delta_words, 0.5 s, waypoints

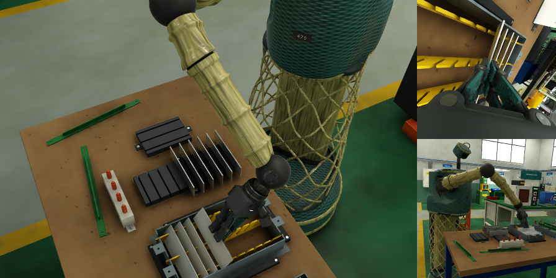R 29 1087 614, -58 76 -29, -68 -65 -35, 2. Base. Camera 1166, 0 76 65, 100 0 0

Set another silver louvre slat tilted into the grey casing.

R left 16 down 22 near 8 tipaway 0 close 2 B500500500
